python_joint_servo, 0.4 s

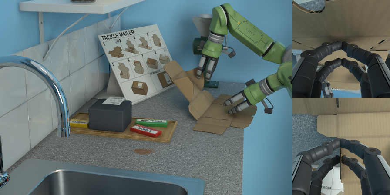R joints -6 -11 77 59 123 142 39, 547 -153 111, 24 1 -97, -2 100 0, 0, tips 19 -8 143, 18 3 144, -18 5 146, -18 -8 147. L joints -60 -25 33 104 112 92 113, 421 -70 29, 79 -10 -60, 12 99 -1, 0, tips 17 5 146, 18 -5 145, -18 -4 146, -18 6 146. Torso joints 739. Base. Camera 121 1423 532, 37 -88 -30, -92 -40 1
right.servo_j([-0.105, -0.193, 1.336, 1.022, 2.151, 2.481, 0.673])
right.gripper.move(0.000)
right.move_thumb(0.019, -0.008, 0.143)
right.move_index(0.018, 0.003, 0.144)
right.move_middle(-0.018, 0.005, 0.146)
right.move_ring(-0.018, -0.008, 0.147)
left.servo_j([-1.041, -0.443, 0.570, 1.823, 1.958, 1.601, 1.967])
left.gripper.move(0.000)
left.move_thumb(0.017, 0.005, 0.146)
left.move_index(0.018, -0.005, 0.145)
left.move_middle(-0.018, -0.004, 0.146)
left.move_ring(-0.018, 0.006, 0.146)
torso.move(0.739)
base.move(0.000, 0.000, 0.000)

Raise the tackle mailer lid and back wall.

right.servo_j([-0.105, -0.197, 1.336, 1.029, 2.153, 2.479, 0.674])
right.gripper.move(0.003)
right.move_thumb(0.019, -0.014, 0.146)
right.move_index(0.018, 0.006, 0.145)
right.move_middle(-0.018, 0.000, 0.144)
right.move_ring(-0.018, 0.000, 0.144)
left.servo_j([-1.040, -0.443, 0.568, 1.824, 1.958, 1.598, 1.968])
left.move_thumb(0.019, -0.014, 0.136)
left.move_index(0.018, 0.021, 0.131)
left.move_middle(-0.018, 0.021, 0.130)
left.move_ring(-0.018, -0.020, 0.131)
base.move(0.000, 0.000, 0.001)
